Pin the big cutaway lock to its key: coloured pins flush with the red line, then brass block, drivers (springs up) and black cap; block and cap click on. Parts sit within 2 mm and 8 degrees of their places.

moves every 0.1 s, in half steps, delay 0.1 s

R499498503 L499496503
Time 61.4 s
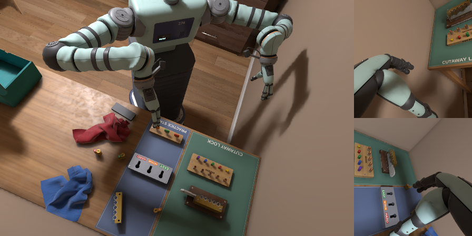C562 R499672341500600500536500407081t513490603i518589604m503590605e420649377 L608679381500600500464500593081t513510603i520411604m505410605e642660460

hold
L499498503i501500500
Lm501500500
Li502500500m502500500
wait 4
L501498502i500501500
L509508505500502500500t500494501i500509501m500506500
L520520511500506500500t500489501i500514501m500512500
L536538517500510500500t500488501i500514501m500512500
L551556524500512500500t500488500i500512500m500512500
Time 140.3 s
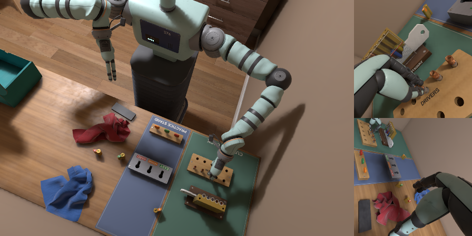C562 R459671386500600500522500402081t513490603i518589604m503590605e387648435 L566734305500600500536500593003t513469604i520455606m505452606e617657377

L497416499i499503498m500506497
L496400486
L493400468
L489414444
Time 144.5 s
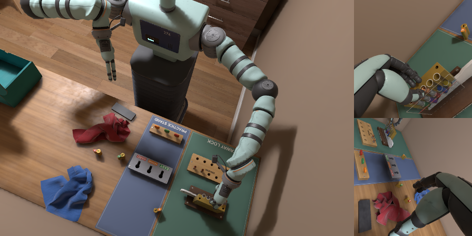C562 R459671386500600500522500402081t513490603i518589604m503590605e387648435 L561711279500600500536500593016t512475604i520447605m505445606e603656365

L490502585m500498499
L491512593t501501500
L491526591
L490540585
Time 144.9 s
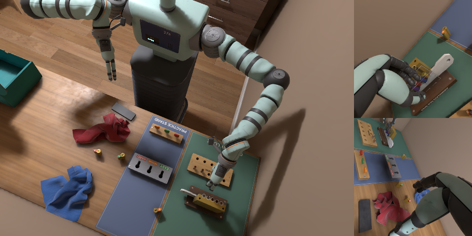C562 R459671387500600500522500402081t513490603i518589604m503590605e387648435 L559713295500600499536501593021t512477604i520444605m505444605e611653373

L491558567
L494572546e502514499
L496566526e496518491
L498552512e493520488
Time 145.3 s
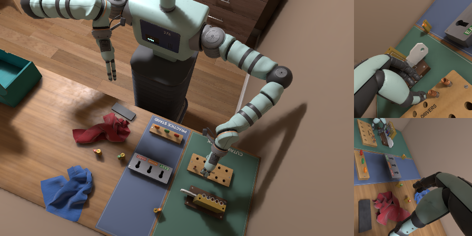C562 R459671387500600500522500402081t513490603i518589604m503590605e387648435 L557729308500600500536500593021t513477604i520444605m505443605e615655376

L500536506
L500520504
L499508503
hold
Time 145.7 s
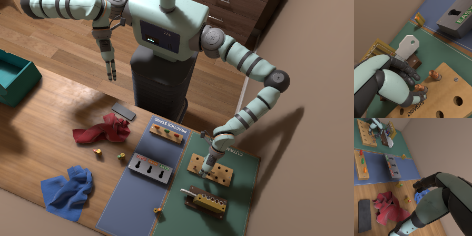C562 R459671386500600500522500402081t513490603i518589604m503590605e387648435 L558735308500600500536500593021t513477604i520444605m505443605e615657375

hold
Lt500497500i500502500m500502500
Lt500495500i500504500m500504500
Li500504500
Lt500496500i500505500m500504500
Lt500496500i500505500m500504500
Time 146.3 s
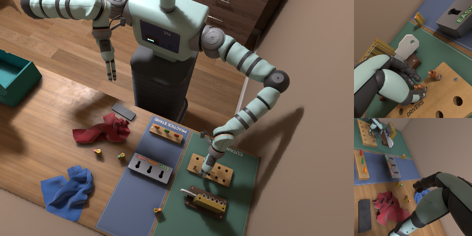C562 R459671387500600500522500402081t513490603i518589604m503590605e387648435 L558735308500600500536500593013t513473604i520447605m505447605e615657375

Lt500496500i500505500m501504500
Lt500496500i500505500m501504500
Li500505500m500505500
Lt500498499i500501499m500501499
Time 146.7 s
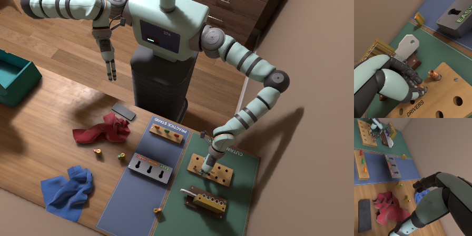C562 R459671387500600500522500402081t513490603i518589604m503590605e387648435 L558735308500600500536500593006t513470605i520452606m506450605e615657375

Lt500493498i499502499m499502499
Lt501488496i499503498m500504498
Lt501487495i499505498m500505497
L499494503t501488496i499506498m500507497
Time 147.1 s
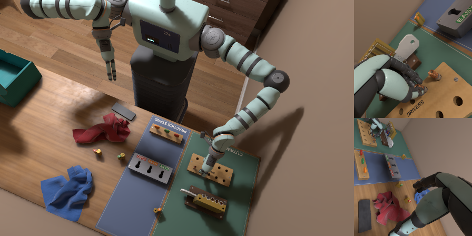C562 R459671387500600500522500402081t513490603i518589604m503590605e387648435 L558735308500600500536500593004t513469604i520453605m505451605e615657375

L499480503
L499458503t500490496
L500428500
L499406492
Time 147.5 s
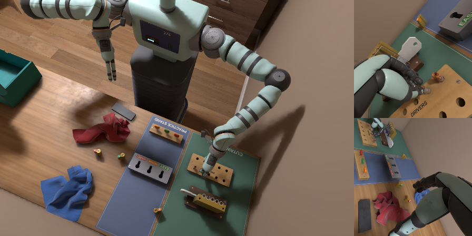C562 R459671386500600500522500402081t513490603i518589604m503590605e387648435 L558731308500600500536500593003t513468604i520454605m506451605e615655376

L498400475
L498404453
L498426429
L497448410
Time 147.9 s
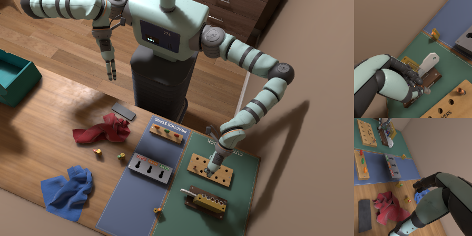C562 R459671387500600500522500402081t513490603i518589604m503590605e387648435 L557710302500600500536500593003t513468604i520455605m506451605e615650377

L496470404
L499490409e435518445
L500508439
L499518472
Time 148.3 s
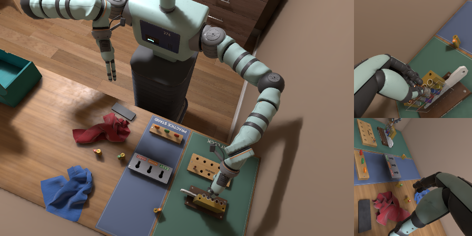C562 R459671386500600500522500402081t513490603i518589604m503590605e387648435 L557704281500600501537499593003t513468604i520455605m506451605e603653366

L501514493
hold
hold
L499498503
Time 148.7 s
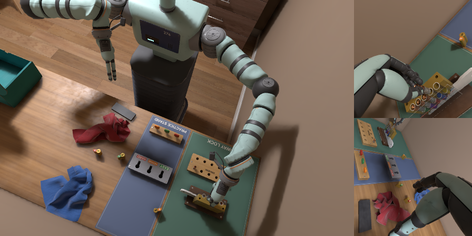C562 R459671387500600500522500402081t513490603i518589604m503590605e387648435 L557707277500600500536500593003t513468604i520455605m506451605e600655364

hold
hold
L498500501t502489497i498504499m499508497
L498504501
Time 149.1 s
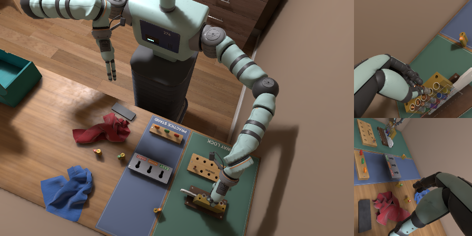C562 R459671386500600500522500402081t513490603i518589604m503590605e387648435 L557707277500600500536500593003t513468604i520455605m506451605e600655364

L498506501
L499510503
L499516503t500493497i500503498m500505497
L500520504
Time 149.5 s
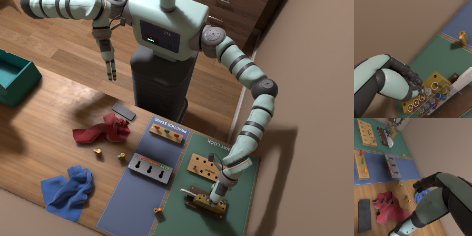C562 R459671387500600500522500402081t513490603i518589604m503590605e387648435 L557709277500600500536500593003t514468604i520454606m505452605e600656363

L500520504
L499518503i499503499
L499510503
hold
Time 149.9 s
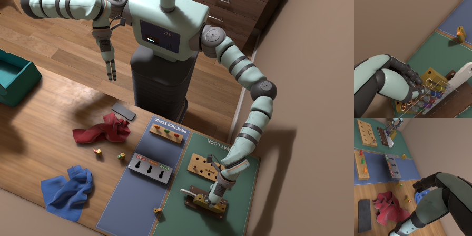C562 R459671387500600500522500402081t513490603i518589604m503590605e387648435 L557715277500600500536500593003t514469604i520454605m505452605e600658363

hold
L499494503t499494498i499502499m500503498
Lt500498500i500501500m500501500
L499492503t500501500i500499500m500499500
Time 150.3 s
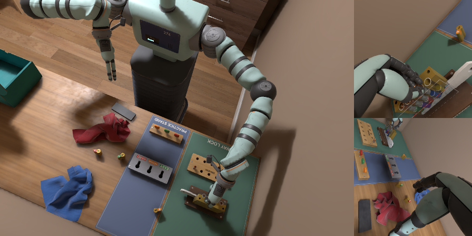C562 R459671387500600500522500402081t513490603i518589604m503590605e387648435 L557715277500600500536500593004t514469604i520454605m505451605e600658363

L499490503t500501500i500499500m500499500
L500480504t500502500i500498500m500498500
L498472512t500502500i500497500m500498500
L490478539t500506500i500493500m500494500
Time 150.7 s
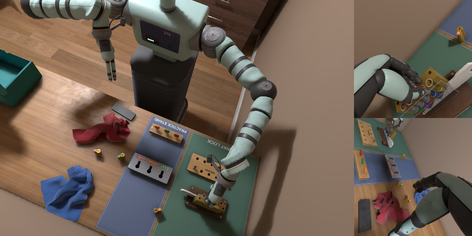C562 R459671386500600500522500402081t513490603i518589604m503590605e387648435 L557713277500600500536500593007t514471604i520452605m505450605e600657363

L484490570i500493500
L480502587t499505500
L481514593i500497500
L479526594
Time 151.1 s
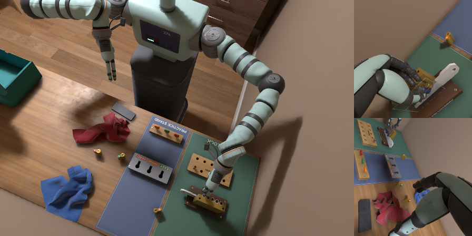C562 R459671387500600500522500402081t513490603i518589604m503590605e387648435 L554711289500600499536500593019t513476604i520445605m505444605e607653369

L478536587
L485554572
L490570552
L493570529
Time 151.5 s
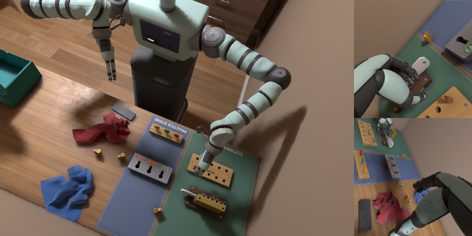C562 R459671387500600500522500402081t513490603i518589604m503590605e387648435 L550720307500600499536500593021t513477604i520444605m505444605e613653374

L497558512e489520485
L498540505
L500522504
L502508504
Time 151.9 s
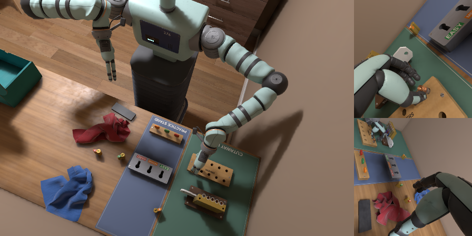C562 R459671386500600500522500402081t513490603i518589604m503590605e387648435 L549734311500600500536500593021t513477604i520444605m505444605e612657372

hold
L499496503
hold
hold
